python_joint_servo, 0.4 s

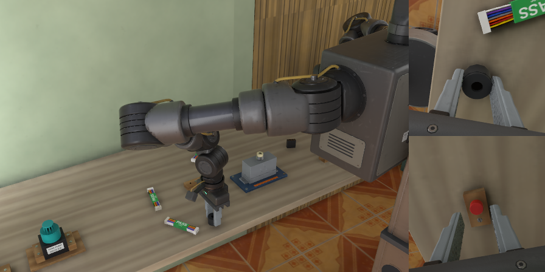R joints 85 29 -120 131 -67 -24 -75, 341 -212 60, 0 0 -100, 99 -11 0, 34. L joints 80 50 -122 125 -59 -27 62, 338 327 20, 0 0 -100, 99 -11 0, 33. Torso joints 775. Base. Camera -397 895 858, 69 -51 -51, -61 -79 -3
right.servo_j([1.481, 0.498, -2.095, 2.283, -1.173, -0.422, -1.312])
right.gripper.move(0.034)
left.servo_j([1.395, 0.880, -2.132, 2.177, -1.025, -0.469, 1.091])
left.gripper.move(0.033)
torso.move(0.775)
base.move(0.000, 0.000, 0.000)

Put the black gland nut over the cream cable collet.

right.servo_j([1.481, 0.501, -2.095, 2.282, -1.172, -0.422, -1.315])
left.servo_j([1.534, 0.763, -2.110, 2.291, -1.139, -0.379, 1.423])
left.gripper.move(0.000)
